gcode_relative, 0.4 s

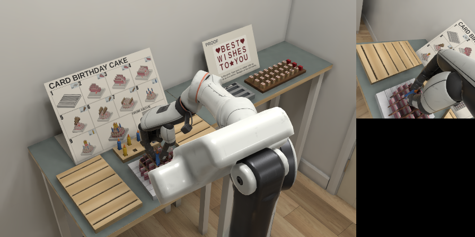R 508 -77 139, -1 1 -100, 82 57 0, 0, tips 21 53 177, 23 82 178, 9 64 89, -15 61 79, -31 60 72. Base. Camera -234 387 973, 63 -46 -62, -59 -81 0

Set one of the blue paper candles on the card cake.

G91 G1 X0.5 Y-0.1 Z-8.9 A0.0 B0.0 C0.5 S0.1
